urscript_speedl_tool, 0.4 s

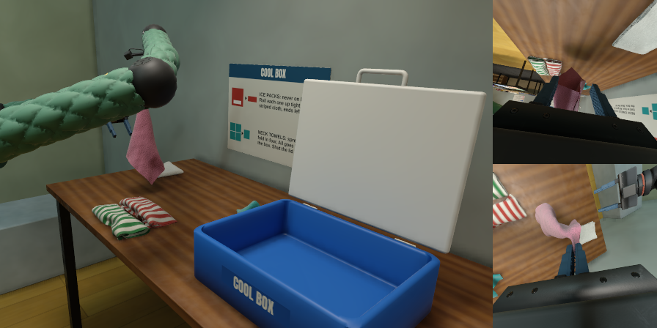R -366 125 1427, -21 93 31, -50 -37 78, 4. L -525 320 1566, 49 68 -54, 75 -2 66, 61. Camera 525, 1 27 96, 100 -3 0

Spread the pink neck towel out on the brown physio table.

speedl(in_tool([0.013, 0.010, 0.001, 0.01, 0.12, -0.29]), a=5) # right
rq_move(241) # right
speedl(in_tool([-0.016, 0.010, 0.010, 0.00, -0.18, 0.00]), a=5) # left
rq_move(115) # left
